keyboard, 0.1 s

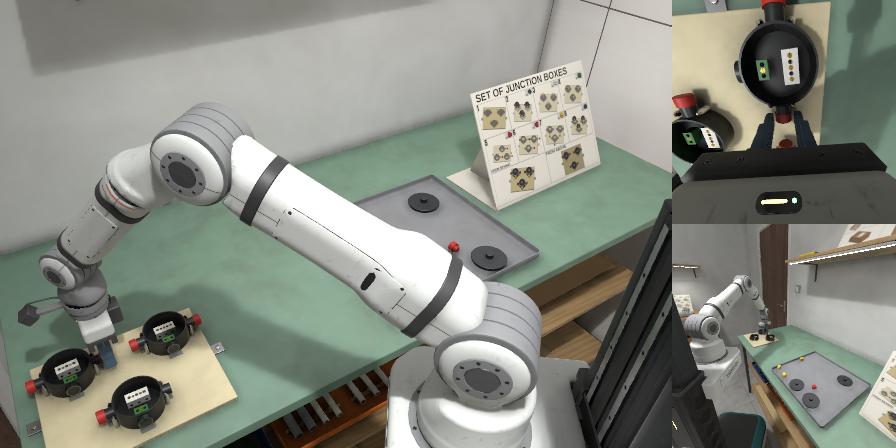R -414 791 652, 0 100 1, -54 -1 84, 28. Base. Camera 824, 0 60 80, 100 0 0

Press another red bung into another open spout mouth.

> z7
